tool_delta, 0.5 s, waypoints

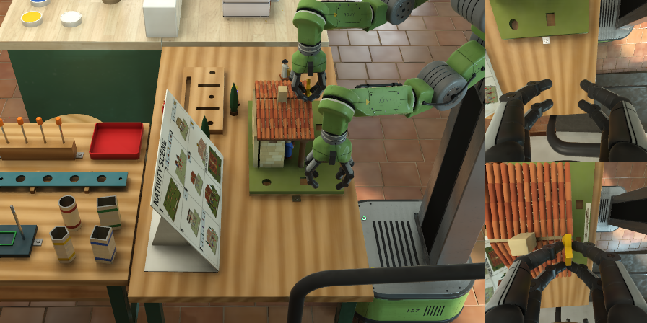R 189 1148 1397, 5 100 0, 100 -5 1, 9, tips 18 -10 146, 18 15 146, -18 7 146, -18 -7 146. L 222 1188 1104, 0 100 1, 100 0 -9, 42, tips 19 29 147, 18 -29 146, -18 -29 146, -18 28 146. Base. Camera 1383, 0 71 70, 100 -1 0

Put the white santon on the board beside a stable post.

R501500503500499500524t500486500i500511500m500514500r500487500 L500500500500500500499t500501500i500500500m500500500r500500500 B500500500
